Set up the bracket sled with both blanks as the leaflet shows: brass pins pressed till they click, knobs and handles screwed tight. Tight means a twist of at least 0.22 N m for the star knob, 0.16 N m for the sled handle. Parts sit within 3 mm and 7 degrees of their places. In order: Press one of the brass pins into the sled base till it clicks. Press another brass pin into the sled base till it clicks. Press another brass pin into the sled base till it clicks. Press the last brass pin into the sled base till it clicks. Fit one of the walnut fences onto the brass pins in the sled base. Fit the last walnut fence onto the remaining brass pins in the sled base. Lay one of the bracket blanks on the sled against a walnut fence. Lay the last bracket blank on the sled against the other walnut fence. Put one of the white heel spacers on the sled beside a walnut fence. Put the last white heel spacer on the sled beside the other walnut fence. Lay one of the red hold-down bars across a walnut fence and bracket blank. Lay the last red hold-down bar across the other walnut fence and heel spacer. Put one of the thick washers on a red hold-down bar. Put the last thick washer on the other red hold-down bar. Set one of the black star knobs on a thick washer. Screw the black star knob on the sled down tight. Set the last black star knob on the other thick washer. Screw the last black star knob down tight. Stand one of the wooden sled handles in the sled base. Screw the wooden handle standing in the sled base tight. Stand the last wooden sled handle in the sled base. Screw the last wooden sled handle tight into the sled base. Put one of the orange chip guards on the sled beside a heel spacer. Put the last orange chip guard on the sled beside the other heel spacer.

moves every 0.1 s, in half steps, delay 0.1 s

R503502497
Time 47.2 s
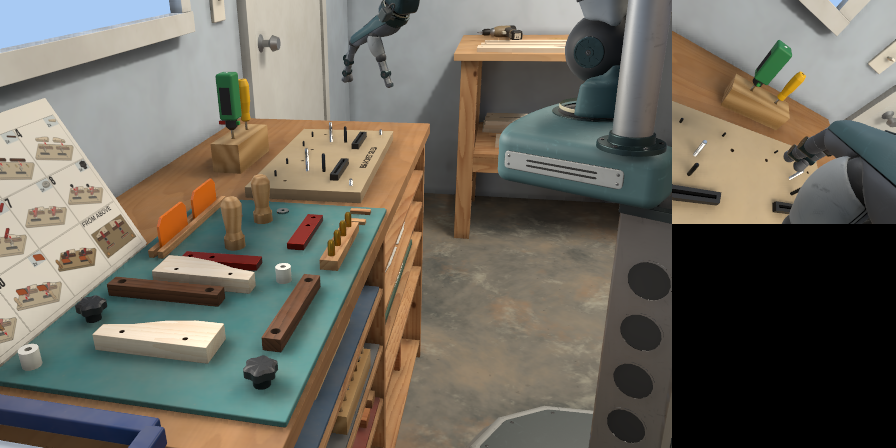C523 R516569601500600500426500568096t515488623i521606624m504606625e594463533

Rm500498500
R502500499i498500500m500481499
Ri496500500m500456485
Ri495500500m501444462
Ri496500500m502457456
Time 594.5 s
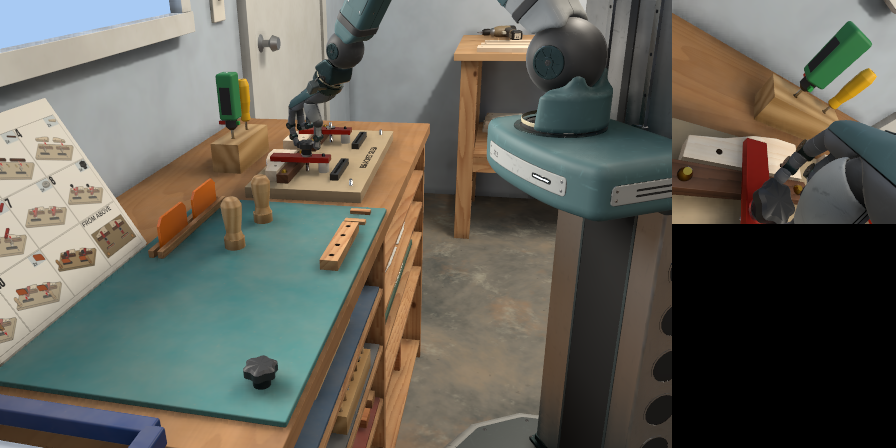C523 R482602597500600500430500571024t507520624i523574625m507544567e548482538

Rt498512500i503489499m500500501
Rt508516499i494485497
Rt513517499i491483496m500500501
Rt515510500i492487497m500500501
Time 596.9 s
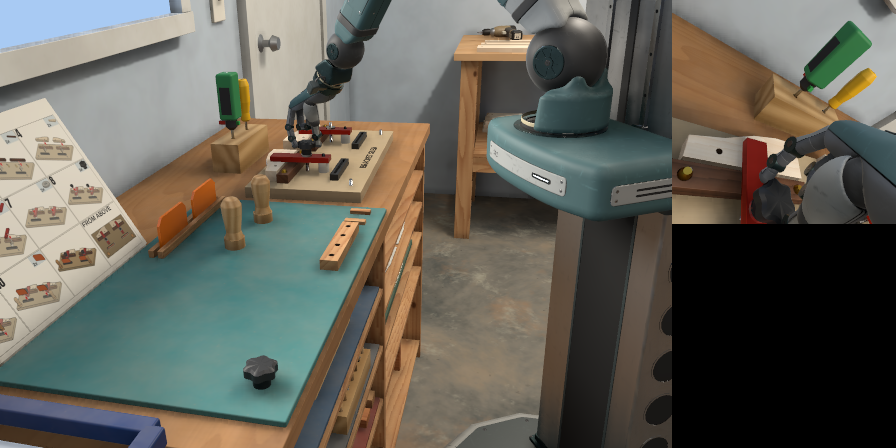C523 R482602597500600500430500571007t497531624i534563625m507544570e549482538

Rt515509499i491488496
Rt517510498i491488495
Rt518511497i490488495
Rt519511497i490489495
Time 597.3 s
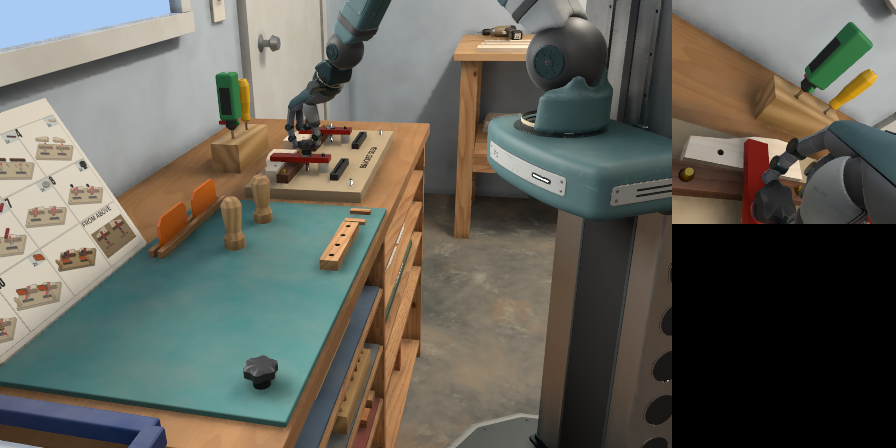C523 R481602597500600500430500571008t497531624i530564625m507544570e548482538

Rt519514496i490488495
Rt518515496
Rt518516496i494486496
Rt507514496i497487497
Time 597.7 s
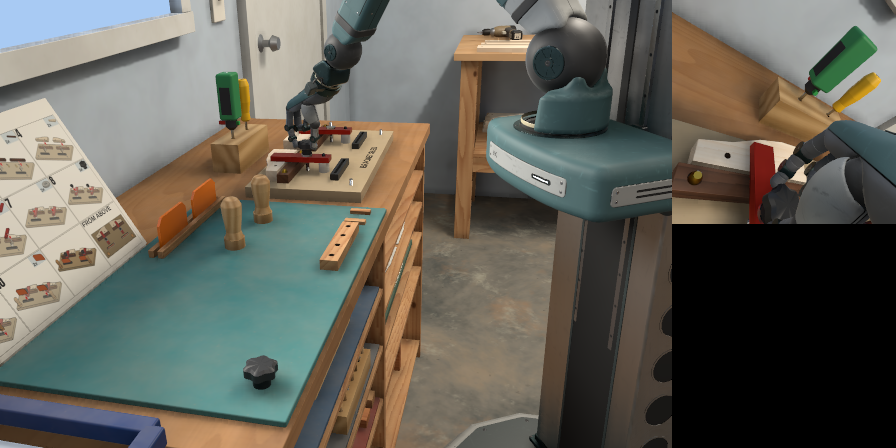C523 R480602595500600500429500570015t506526624i522566625m507544570e548482538

Rt500503499i498496499
Rt498491501i497507501
Rt498486502i497512501
Rt497487501
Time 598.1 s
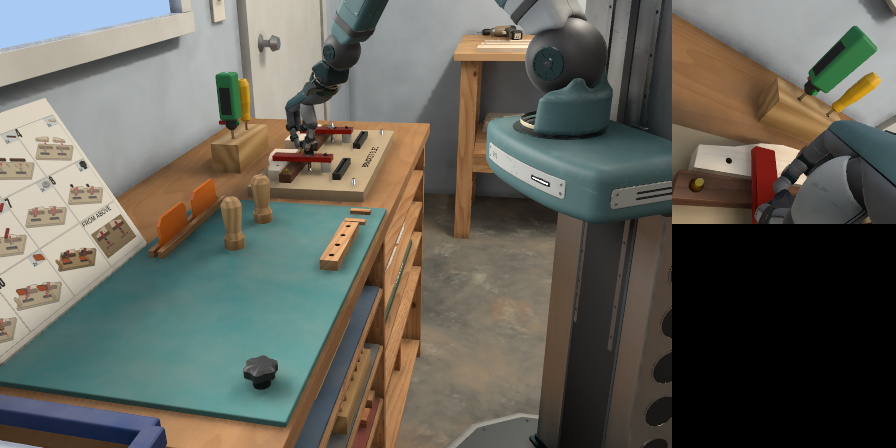C523 R480602596500600500430500571009t520531623i516565625m507544570e548482538

Rt497493501
Ri501502500
Rt497499500
Rt500501500i500499500
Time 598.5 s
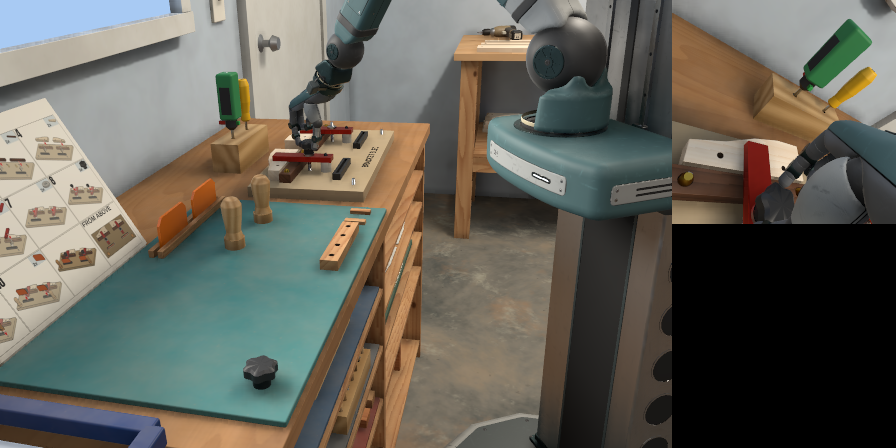C523 R482602598500600500430500571026t517519624i514575625m507544570e548482538

Rt499500500i500499500m500499503
Rm499499504
Rt500498500i501502500
Rt500496500i501505500
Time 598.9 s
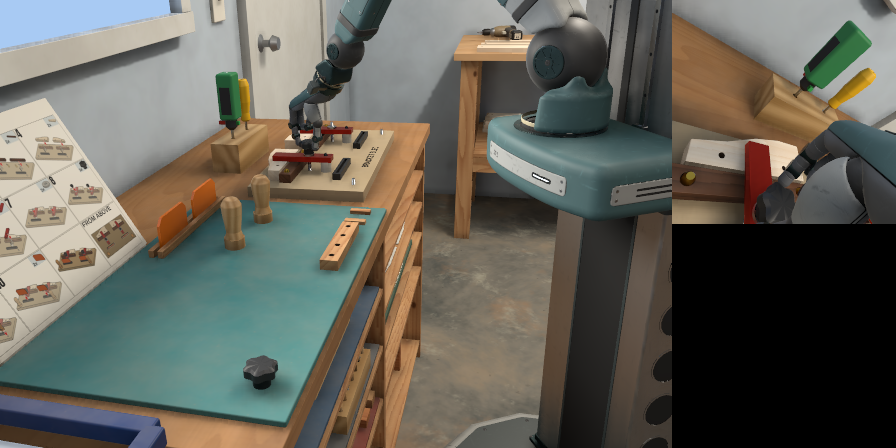C523 R482602597500600500430500571026t515519624i515575625m507543572e549482538

Rm500500501
hold
hold
Rt500499500
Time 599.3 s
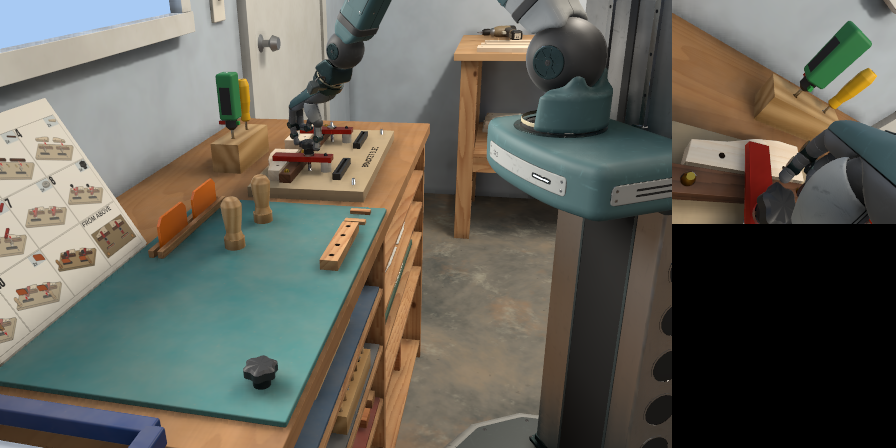C523 R482602597500600500430500571031t515515624i515580625m506543574e549482538

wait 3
R509490504
R510478506
R510468506
R509466504
